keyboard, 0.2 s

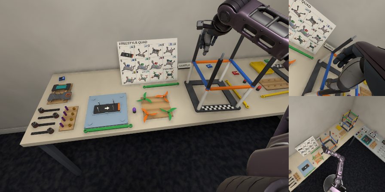R 240 295 532, 2 100 2, 9 -3 100, 34, tips 12 16 105, 17 63 106, 3 63 105, -10 61 102, -24 63 92. Base. Head -23 47. Camera 1481, 0 73 68, 100 0 0

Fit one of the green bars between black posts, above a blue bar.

> a43 f21 s8 q1 x8 thumb 1 7 -1 index 0 -3 -1 middle 0 -1 0
